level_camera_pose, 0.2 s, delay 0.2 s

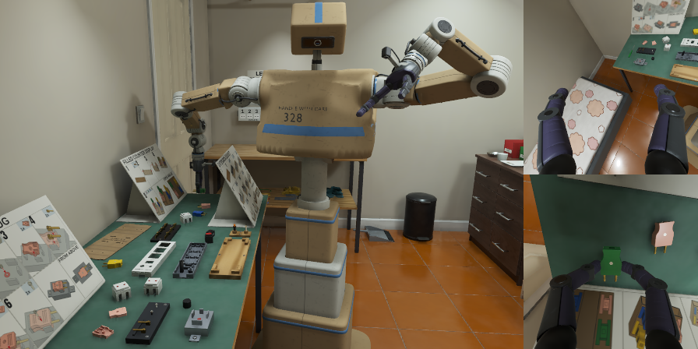R -303 523 1847, -1 100 1, 0 1 -100, 25, tips 0 -21 146, 0 21 146. L 292 64 991, -62 57 -55, -42 35 84, 126, tips 0 75 146, 0 -74 147. Base. Camera 587, 0 24 97, 100 0 0
R424631712499600501500501400025t500500500i500500500 L573516498438557445458535584126t500500500i500500500 B500500500

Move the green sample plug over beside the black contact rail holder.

R421628692500600500531500405010t500521491i500468485 L573516498438556445458535584126
